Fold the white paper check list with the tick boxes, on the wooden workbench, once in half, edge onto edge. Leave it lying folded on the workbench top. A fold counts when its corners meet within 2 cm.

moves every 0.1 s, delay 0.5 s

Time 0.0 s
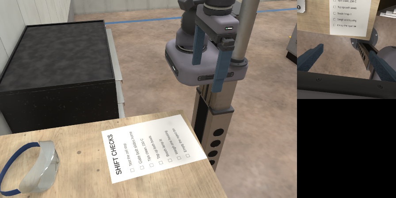C539 R535588382500600500479500598128e540509458

hold
R498502500500498500500
R496505499500494500500
R493509498500490500500
R490512497500486500500
R488514497500484500500
R488514497500483500500
R488514496500483500500
R488514496500483500500
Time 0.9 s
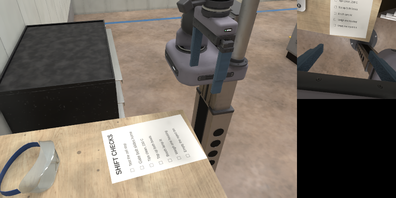C539 R533590382500600500471500596128e539509457

R488515497500483500500
R488515497500483501500
R488514497500483501500
R488514496499483500500
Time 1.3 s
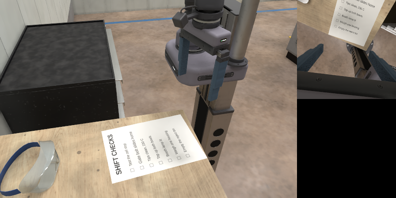C539 R528596380500600500447500585128e538510454

R487514496499483500500
R487514497500483500500
R488514497500483500500
R488515497500482500500
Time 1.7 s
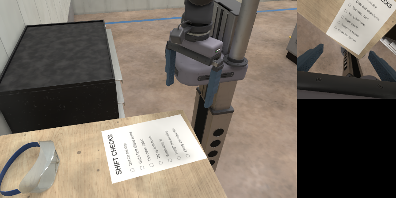C539 R523603379500600501427499568128e537511450

R488515497500482501500
R488514497500483501500
R488514496500483500500
R487514496500483500500
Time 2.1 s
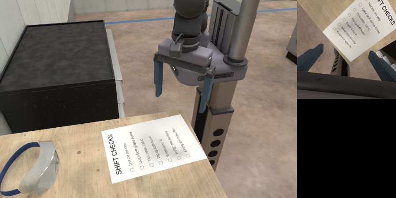C539 R517609377500600500412500547128e535512446

R487515496499483500500
R488516497499483500500
R488519497500484500500
R487525496500485501500
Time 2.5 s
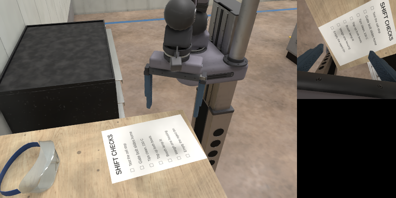C539 R512616376500600501402500521128e532514442

R487529496500485501500
R487532497500486500500
R489529497500489500500
R491524498499491500500
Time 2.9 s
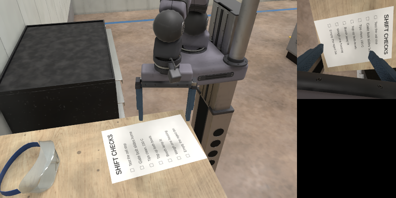C539 R507623374501600500400501495128e529516437

R495515498499494500500
hold
hold
hold
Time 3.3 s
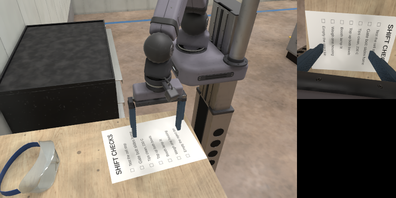C539 R501636373500600501403501475128e524522430

R500501501
R498506500
R496511500
R496515500500501501500
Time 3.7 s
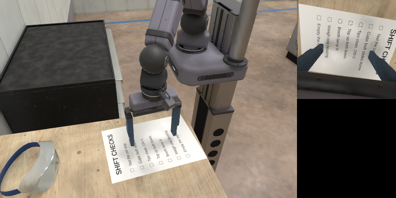C539 R500640372501600500405500470128e523523428

R496515500
R498511500
R499507500
R500504500
hold
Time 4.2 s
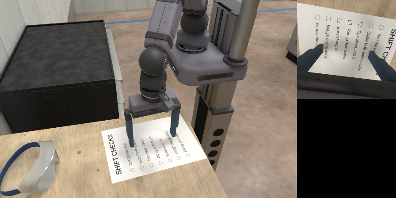C539 R499644372500600500405500470128e522525426

hold
R500503500500500500492
R500503500500500500490
R500503500500500500490
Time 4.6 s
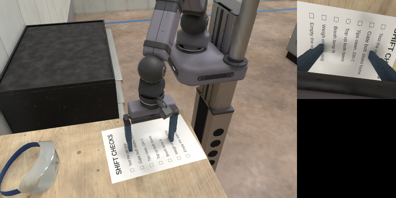C539 R498647372500600500404500471128e521526425

R500503501501500500490
hold
R501503501500500500500
hold
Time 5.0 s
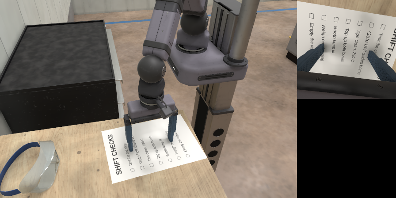C539 R498647372500600500404500471118e521526425

hold
hold
hold
hold
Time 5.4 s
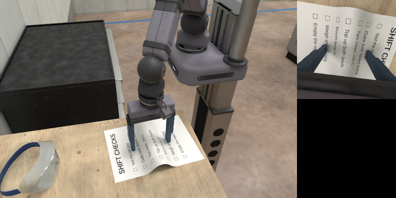C539 R498647372500600500404500471108e521526425

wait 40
R500503501500500500490
R500503501500500500490
R500503500501500500497
hold
hold
hold
R501503500500500500490
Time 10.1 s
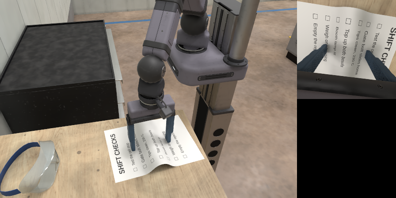C539 R498647372500600500404500471098e521526425

R501503500500500500490
R501502501500500500497
hold
hold
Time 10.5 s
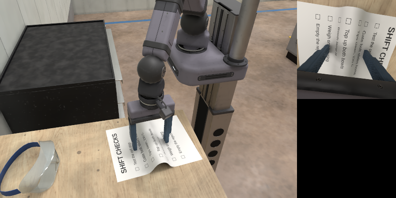C539 R498647372500600500404500471096e521527425

hold
R500502500500500500490
hold
R500502500500500500497
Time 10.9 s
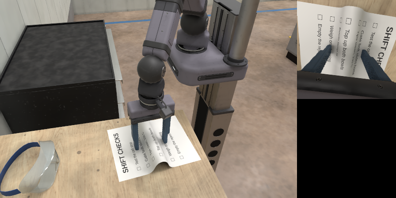C539 R498647372500600500404500471083e521526425

hold
R500501501500500500490
R500499501
R501497500500500500490
